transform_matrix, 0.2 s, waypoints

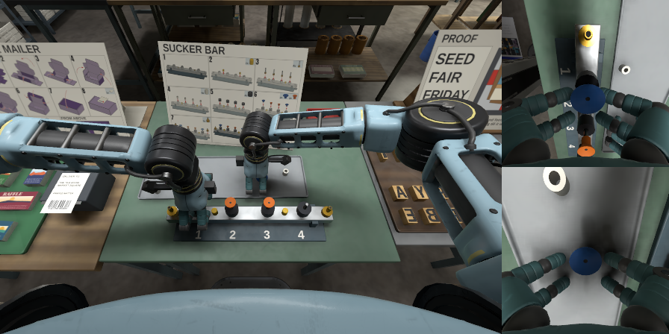R 431 -14 3, 0 0 -100, -100 0 0, 46, tips 19 -31 115, 19 31 115, -19 29 114, -19 -29 114. L 309 120 88, 0 0 -100, 100 0 0, 25, tips 19 20 109, 19 -21 110, -19 -21 110, -19 21 110. Base. Head 0 57. Camera 121 1 564, 54 0 -84, 0 -100 0
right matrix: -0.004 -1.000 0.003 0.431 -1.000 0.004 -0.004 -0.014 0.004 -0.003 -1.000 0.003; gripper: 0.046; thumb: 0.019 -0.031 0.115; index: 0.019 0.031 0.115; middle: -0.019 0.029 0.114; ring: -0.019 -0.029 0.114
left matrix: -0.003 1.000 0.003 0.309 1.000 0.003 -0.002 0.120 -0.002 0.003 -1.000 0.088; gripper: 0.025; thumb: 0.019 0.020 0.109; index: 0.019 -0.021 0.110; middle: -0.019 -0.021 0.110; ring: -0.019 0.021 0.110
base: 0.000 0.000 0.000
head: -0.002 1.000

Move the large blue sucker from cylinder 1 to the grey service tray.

right matrix: -0.004 -1.000 -0.001 0.432 -1.000 0.004 -0.001 -0.014 0.001 0.001 -1.000 0.009; gripper: 0.057; thumb: 0.019 -0.041 0.116; index: 0.019 0.044 0.119; middle: -0.019 0.031 0.115; ring: -0.019 -0.030 0.115
left matrix: -0.003 1.000 0.003 0.310 1.000 0.003 -0.002 0.119 -0.002 0.003 -1.000 0.087; gripper: 0.021; thumb: 0.019 0.018 0.108; index: 0.019 -0.017 0.108; middle: -0.019 -0.017 0.108; ring: -0.019 0.017 0.108
head: -0.004 1.000
